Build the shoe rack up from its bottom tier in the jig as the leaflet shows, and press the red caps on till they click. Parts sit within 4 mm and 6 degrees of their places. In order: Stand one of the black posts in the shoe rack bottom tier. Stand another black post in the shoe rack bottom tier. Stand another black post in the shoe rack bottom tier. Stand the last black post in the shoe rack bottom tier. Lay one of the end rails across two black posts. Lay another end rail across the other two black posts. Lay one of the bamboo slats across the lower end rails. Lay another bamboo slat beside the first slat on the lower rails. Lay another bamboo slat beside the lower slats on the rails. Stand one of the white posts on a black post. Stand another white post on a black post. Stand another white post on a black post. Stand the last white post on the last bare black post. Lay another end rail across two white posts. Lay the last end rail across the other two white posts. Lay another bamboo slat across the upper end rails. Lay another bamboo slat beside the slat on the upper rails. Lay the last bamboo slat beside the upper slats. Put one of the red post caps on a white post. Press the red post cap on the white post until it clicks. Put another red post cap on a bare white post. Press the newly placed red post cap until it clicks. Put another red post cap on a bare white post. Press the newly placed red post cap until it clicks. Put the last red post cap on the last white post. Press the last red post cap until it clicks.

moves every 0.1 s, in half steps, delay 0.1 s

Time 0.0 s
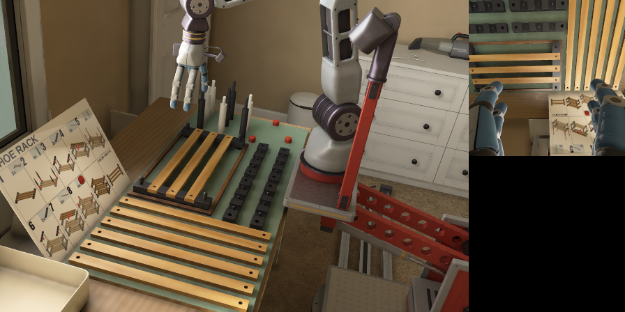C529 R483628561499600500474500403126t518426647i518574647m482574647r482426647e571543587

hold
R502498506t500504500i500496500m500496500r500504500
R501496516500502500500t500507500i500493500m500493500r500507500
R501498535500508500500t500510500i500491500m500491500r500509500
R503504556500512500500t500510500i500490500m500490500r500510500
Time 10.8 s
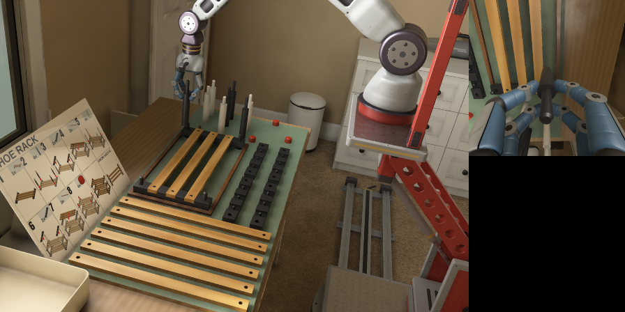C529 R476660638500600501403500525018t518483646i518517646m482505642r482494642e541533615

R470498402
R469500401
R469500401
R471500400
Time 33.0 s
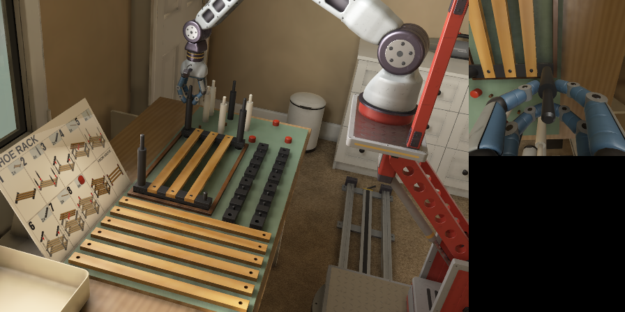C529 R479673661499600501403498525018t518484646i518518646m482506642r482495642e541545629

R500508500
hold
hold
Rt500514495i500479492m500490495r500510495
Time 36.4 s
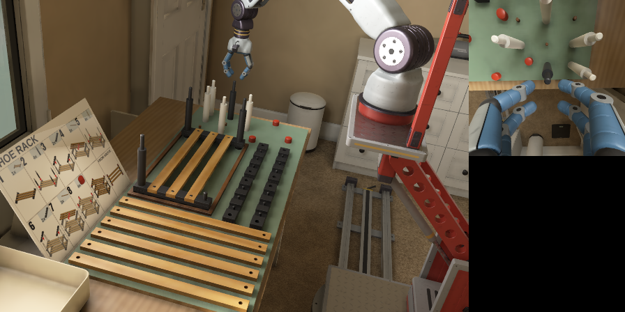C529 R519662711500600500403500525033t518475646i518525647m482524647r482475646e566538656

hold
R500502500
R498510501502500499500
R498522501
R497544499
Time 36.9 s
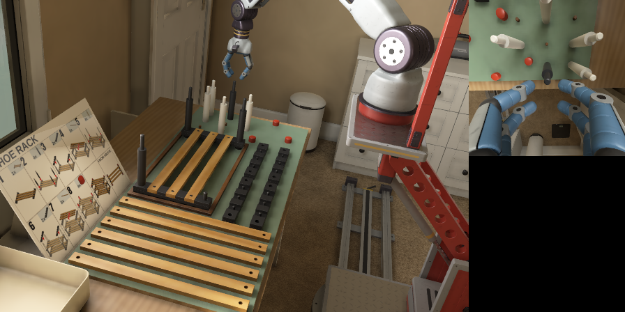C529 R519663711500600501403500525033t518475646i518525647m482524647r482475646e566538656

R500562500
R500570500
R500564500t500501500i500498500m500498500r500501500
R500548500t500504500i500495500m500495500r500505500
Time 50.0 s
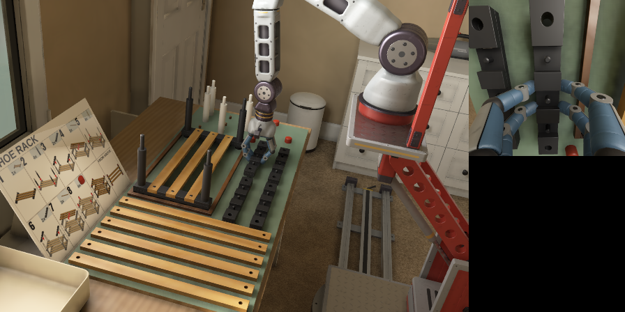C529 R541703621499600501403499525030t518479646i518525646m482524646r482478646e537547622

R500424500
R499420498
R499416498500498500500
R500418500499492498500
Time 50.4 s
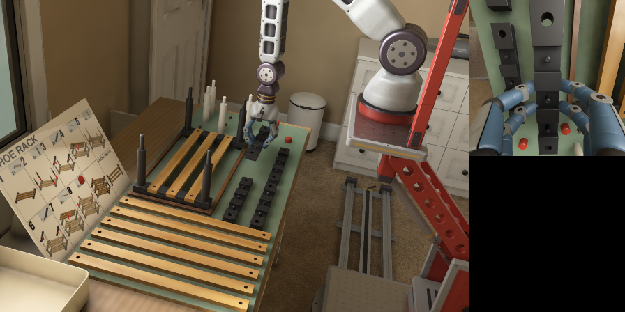C529 R541686621499600501403499525030t518479646i518525646m482524646r482478646e544532619

R500422500499480498500
R500426500500470500500
R500430500500466500500
R500432500500466500500
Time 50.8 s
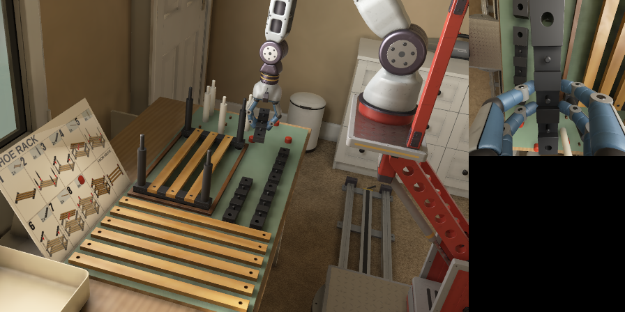C529 R541669621499600501400499509030t518479646i518525646m482524646r482478646e555516615

R500434500500464500500
R500436500500464500500
R495436503500464500500
R488438508500464500500
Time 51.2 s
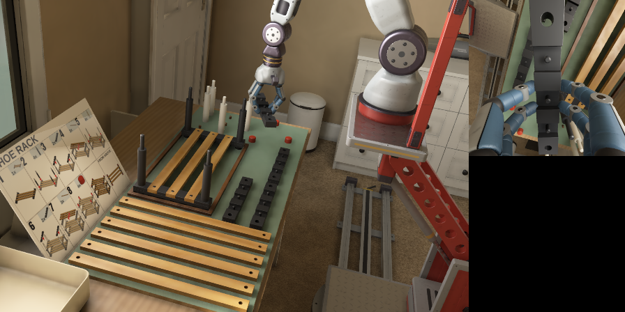C529 R541655621499600500402499482030t518479646i518524646m482524646r482478646e567504610

R476450518500464500500
R464462528500466500500
R455472534499466498500
R450480537502464499500
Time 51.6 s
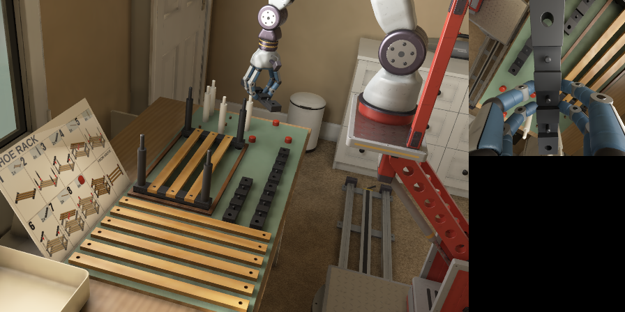C529 R535645625499600500410499457030t518479646i518524646m482524646r482478646e575498608

R448486538502464499500
R448488538500466500500
R448488538500466500500
R450488537501464502500
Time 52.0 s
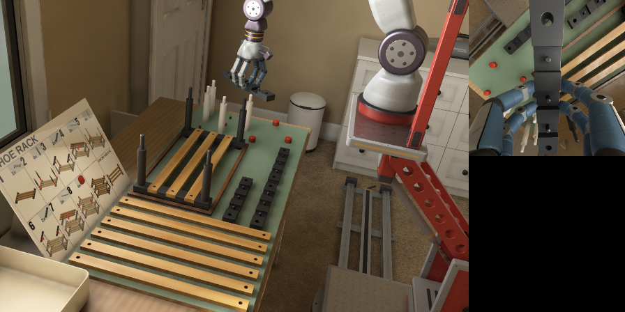C529 R524642633499600500424500435030t518479646i518524646m482524646r482478646e572500611

R449488540501464502500
R449492540500466500500
R449498540500466500500
R451504539500464500500
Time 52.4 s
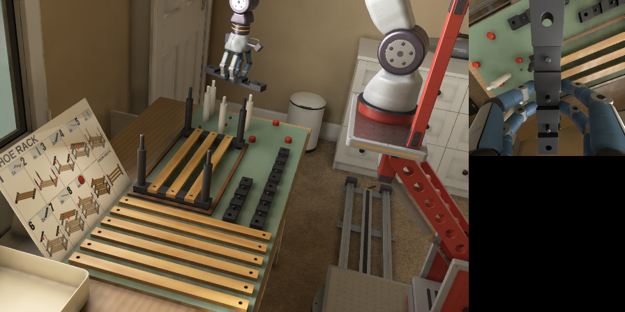C529 R513640642500600500444500417030t518479646i518524646m482524646r482478646e568504614

R451516539500464500500
R455532534501466502500
R469546525501474502500
R483554514501482502500
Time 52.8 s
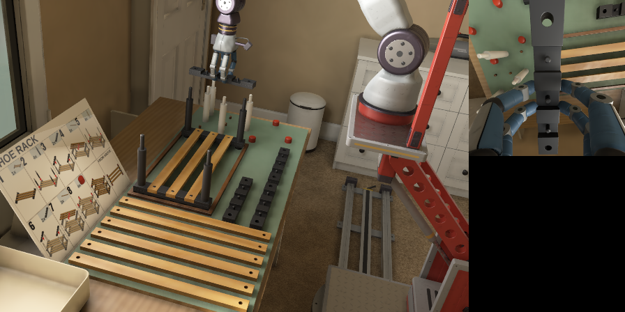C529 R504645649499600500467500406030t518479646i518524646m482524646r482478646e562512619

R492548505
R498532501500498500500
R500514500
hold
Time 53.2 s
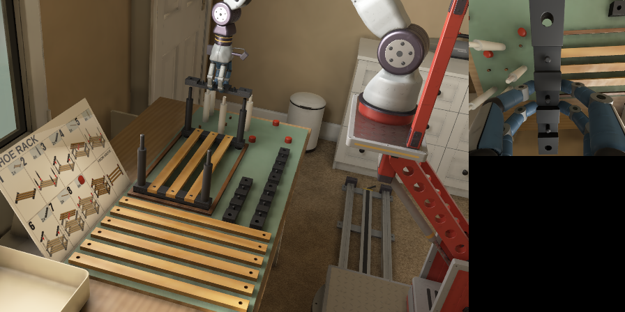C529 R502653650499600500472500404030t518479646i518524646m482524646r482478646e556518622

R500500500
hold
R500500500500498500500
R499502503500496500500
R499506506501492502500
R499510506
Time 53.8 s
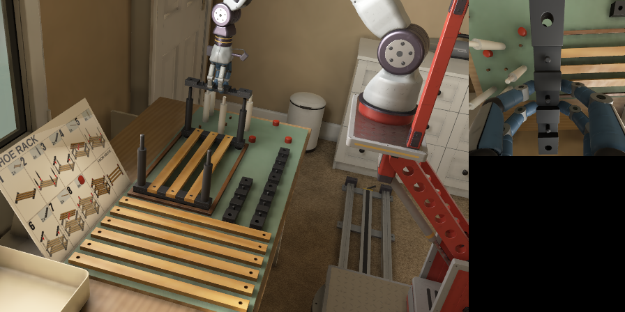C529 R502654651499600500474500404030t518479646i518524646m482524646r482478646e556519623

R499510503
R500510500
R500510500
R500510500
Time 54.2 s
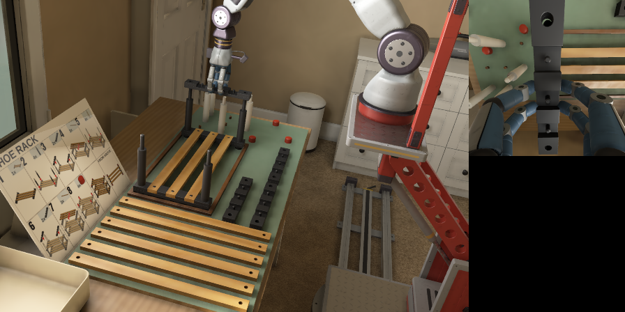C529 R502656651499600501476500403030t518479646i518524646m482524646r482478646e555520624

R500510500
R500510500
R500512500
R500510500
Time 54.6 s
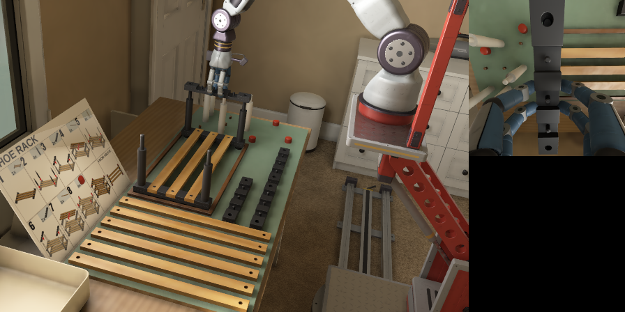C529 R502659651499600501476500403030t518479646i518524646m482524646r482478646e554522624

R500510500
R500510500
R500510500
R502510499
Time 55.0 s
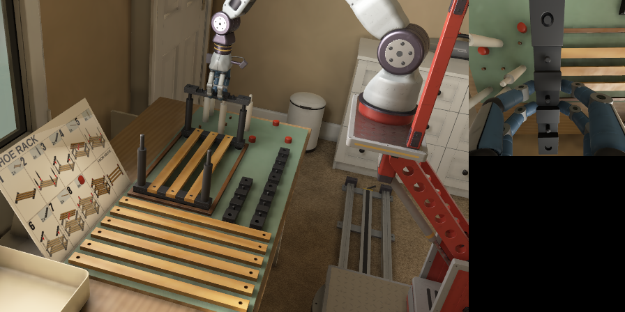C529 R502661651499600501476500403030t518479646i518524646m482524646r482478646e553523625

R502512499
R500512500
R498510501
R500508500
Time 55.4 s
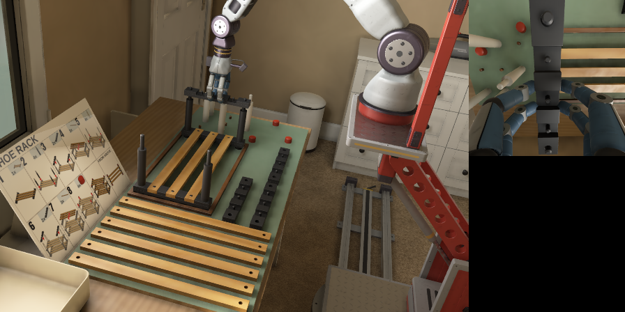C529 R502664651499600501476500403030t518479646i518524646m482524646r482478646e552525625

R500510500
R500512500
R500512500
R502510499
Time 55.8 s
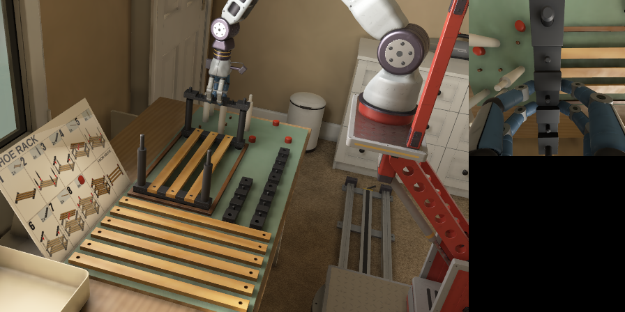C529 R502666651499600501476500403030t518479646i518524646m482524646r482478646e551526626

R500510500
R500506500
hold
hold
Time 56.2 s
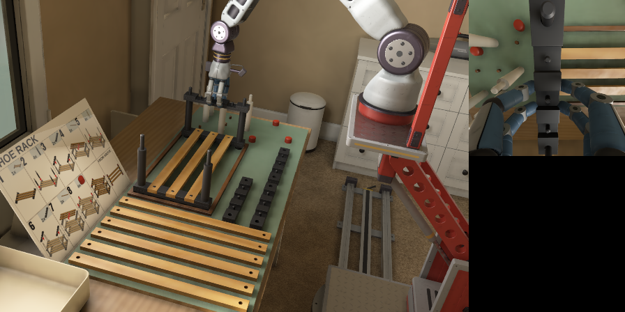C529 R502668651499600501476500403030t518479646i518524646m482524646r482478646e550528626

R500500500t500517494i500475491m500475491r500523491
Rt500507498i500489497m500489497r500510497
R500498500t500499500i500500501m500500501r500500501
Ri500501500m500501500r500499500
R500498500
R500496500t500500499i500500499m500500499r500500499
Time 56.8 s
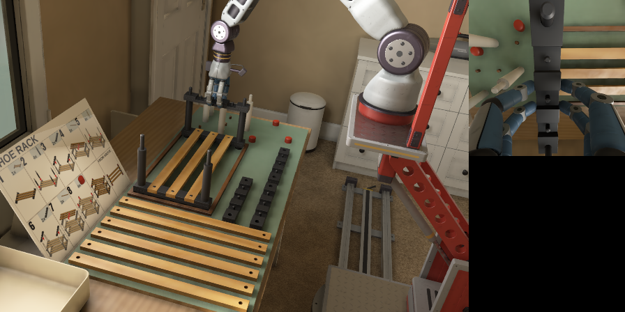C529 R502667651499600501476500403034t518476647i518526647m482526647r482476647e550527626

R500488500t500498500i500501500m500502500r500499500
R500478500t500493500i500506500m500506500r500494500
R500460500500502500500t500493500i500506500m500506500r500493500
R501444494500508500500i500504500m500504500r500495500
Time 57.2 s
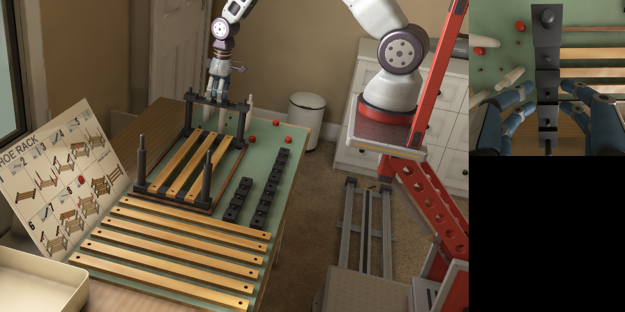C529 R502664651498600501476500403042t518472647i518530647m482529647r482472647e551526626

R505446475500514500500i500501500m500501500
R510464453499520498500i500499500m500499500
R515486435499528498500
R521502425500534500500
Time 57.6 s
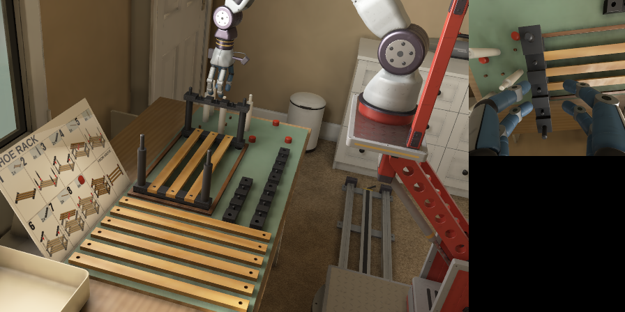C529 R503654644499600501464500407047t518469646i518532647m482531647r482469647e556518621

R520512420500536500500
R520520420499538498500
R518524421499538498500
R518526421500538500500
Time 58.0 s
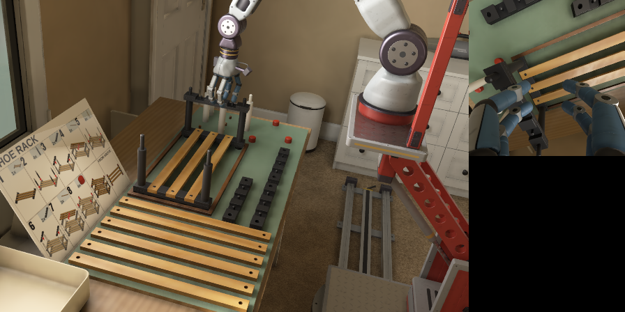C529 R508658627499600501440500420047t518469646i518531647m482531647r482469647e555515612

R519526423500538500500
R519528423498538501500
R519530423498536501500
R518530424500536500500
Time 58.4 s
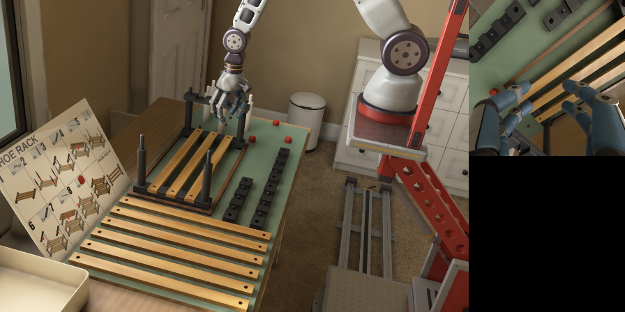C529 R512664611499600501420500439047t518469646i518531647m482531647r482469647e552515603

R519532426499538498500
R519532426497538499500
R519532426498538501500
R519532426500538500500
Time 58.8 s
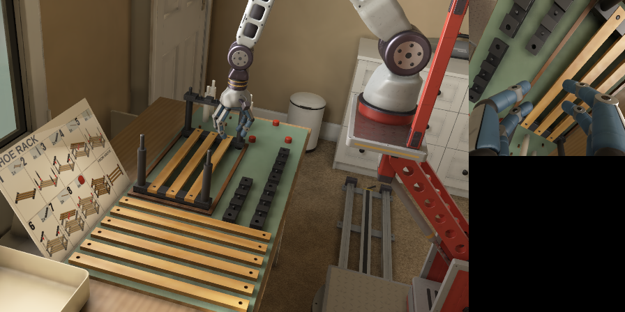C529 R516670595499600500407500464047t518469646i518531647m482531647r482469647e547518593

R519534426500538500500
R517534427500538500500
R517536427498538501500
R519538426497538499500
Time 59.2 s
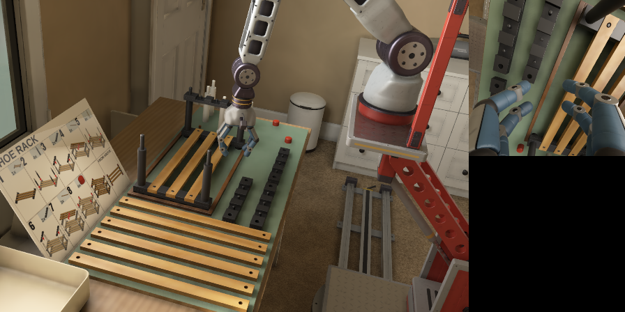C529 R519678579499600501400500491047t518469646i518531647m482531647r482469647e543523581

R519542426499538498500
R517546427500536500500
R515550435500528500500
R512554449500520500500
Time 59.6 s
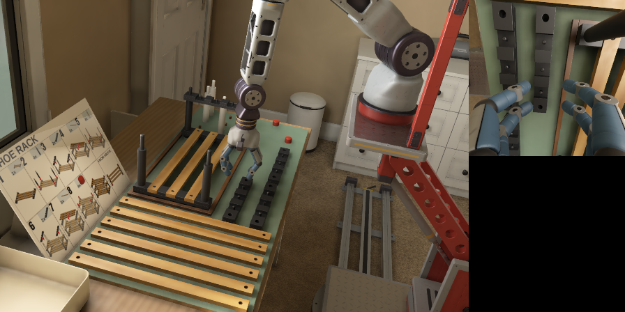C529 R524687563500600500402500518047t518469646i518531647m482531647r482469647e540531568

R508546471500512500500
R502532489
R499516498
hold
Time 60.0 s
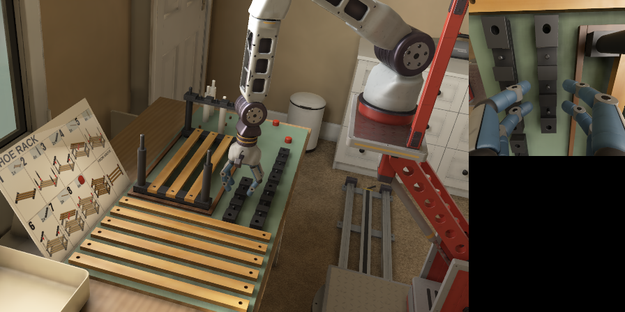C529 R525696557500600500403500525047t518469646i518531647m482531647r482469647e536539560

hold
R500508500
R498518501499500503500
R498534501
R500542500t500501500i500498500m500498500r500502500
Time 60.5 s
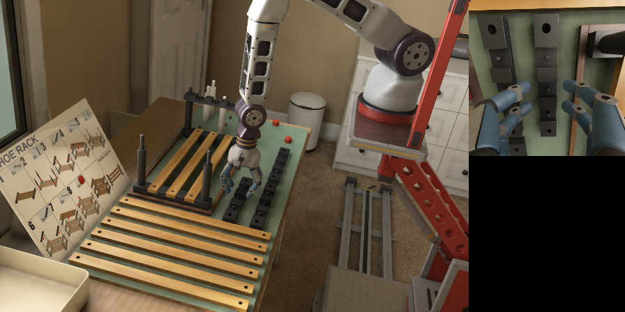C529 R525698557500600500403500525047t518469646i518531647m482531647r482469647e535542560

R500538500t500505500i500495500m500495500r500505500
R500524500500500500500i500495500
Rt500505500i500495500m500495500r500505500
R500502500t500505500i500495500m500495500r500505500
